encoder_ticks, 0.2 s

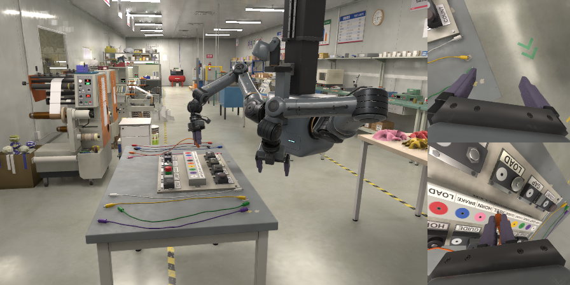R joints 29 132 -50 124 -42 42 97, 264 -490 957, 13 38 -92, -27 90 33, 13. L joints 129 52 -116 127 -68 50 -157, 307 182 998, -41 -28 -87, -57 82 0, 94. Torso joints 307. Base. Camera 1149 1063 1408, -52 -82 -24, -84 54 1
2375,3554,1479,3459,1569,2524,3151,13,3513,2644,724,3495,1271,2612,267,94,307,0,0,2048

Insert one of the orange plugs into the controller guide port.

2404,3536,1482,3488,1609,2478,3114,0,3513,2645,724,3495,1271,2613,267,94,307,0,0,2048
